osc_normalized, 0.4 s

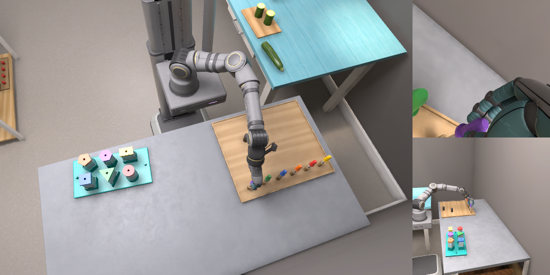R 631 120 935, 0 0 -100, 96 -27 0, 8, tips 13 28 104, 21 48 105, 5 48 105. Base. Camera 822 -198 1988, -38 17 -91, 33 94 4

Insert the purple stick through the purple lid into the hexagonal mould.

[-0.123, -0.214, 0.317, 0.000, 0.000, 0.000, 1.00, 0.000, 0.000, 0.000, 0.000, 0.000, 0.000, 0.000, 0.000, 0.000, 0.000, 0.000, 0.000]
